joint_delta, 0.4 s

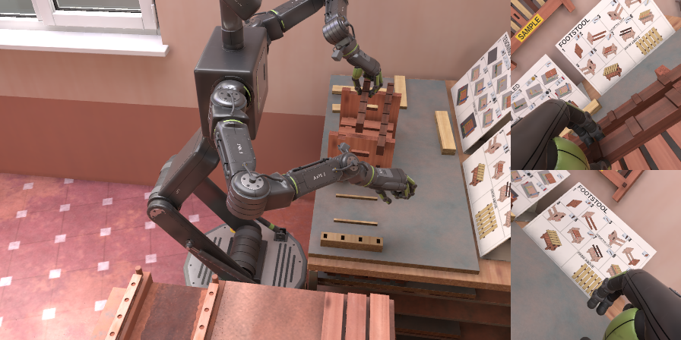R joints 79 73 -93 118 35 -35 57, 518 -263 939, 33 10 -94, 90 27 34, 35, tips 15 22 124, 24 72 125, 7 72 125, -10 40 66, -22 39 59. L joints 110 40 -94 129 70 -84 85, 418 93 1052, 1 1 -100, -100 9 -1, 17, tips 16 -31 124, 24 -63 125, 6 -64 125, -10 -43 56, -22 -42 51. Torso joints 409. Base. Camera 344 -1376 1972, -15 74 -65, 99 16 -4

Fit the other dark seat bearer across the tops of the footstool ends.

R501500500500502500499500t500500500i500500500r500500500l500500499 L478467493589473468609485t502483494i499508498m500507497r500500500l501501500 B500500500
